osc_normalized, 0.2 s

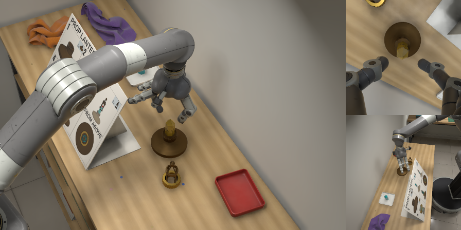R 699 1 160, 0 0 -100, -33 94 0, 52, tips 0 -39 175, 30 123 159, 0 37 178, -30 124 157. Camera -29 -766 1414, 44 46 -77, 75 -66 4

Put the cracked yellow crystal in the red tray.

[0.000, 0.001, -0.088, 0.000, 0.001, -0.007, 0.40, 0.000, 0.024, 0.000, 0.000, 0.000, 0.000, 0.000, -0.025, 0.001, 0.000, 0.000, 0.000]
